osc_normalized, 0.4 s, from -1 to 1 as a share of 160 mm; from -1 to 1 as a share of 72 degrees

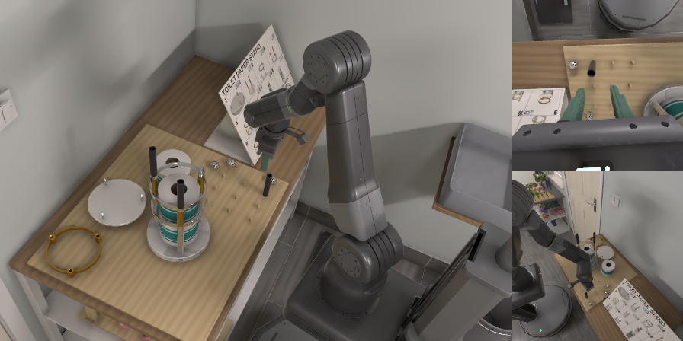R 440 -220 927, 0 0 -100, -21 98 0, 39. Base. Camera 39 702 2066, 27 -58 -76, -83 -54 11

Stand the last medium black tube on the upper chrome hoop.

[-0.056, -0.082, -0.215, 0.000, 0.000, 0.000, 0.29, 0.000, 0.000, 0.000]
